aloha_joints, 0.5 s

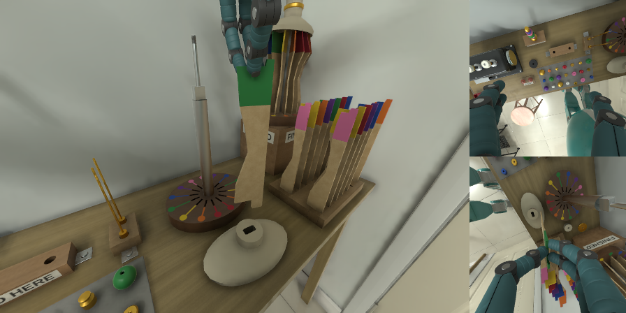R joints 109 55 -72 114 -78 100 -94, 399 -121 1071, 9 -17 -98, 99 -4 10, 0, tips 0 -8 145, 12 7 146, -12 7 146. L joints 93 97 -54 121 -64 102 -39, 340 322 1127, 1 0 -100, 0 -100 0, 126, tips 0 75 145, 12 -74 147, -12 -74 147. Torso joints 473. Base. Head -19 27. Camera 194 -30 1055, 84 -29 -45, -32 -95 0
[1.631, 1.697, -0.943, 2.111, -1.110, 1.782, -0.681, 1.00, 0.000, 0.075, 0.145, 0.012, -0.074, 0.147, -0.012, -0.074, 0.147, 1.902, 0.961, -1.260, 1.987, -1.362, 1.748, -1.647, 0.00, 0.000, -0.008, 0.145, 0.012, 0.007, 0.146, -0.012, 0.007, 0.146, 0.473, 0.000, 0.000, 0.000, -0.330, 0.471]

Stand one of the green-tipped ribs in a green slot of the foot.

[1.631, 1.698, -0.943, 2.111, -1.110, 1.781, -0.682, 1.00, 0.000, 0.075, 0.145, 0.012, -0.074, 0.147, -0.012, -0.074, 0.147, 1.917, 0.642, -1.291, 1.582, -1.501, 1.712, -2.033, 0.00, 0.000, 0.011, 0.134, 0.012, -0.007, 0.139, -0.012, -0.007, 0.139, 0.473, 0.000, 0.000, 0.000, -0.329, 0.469]
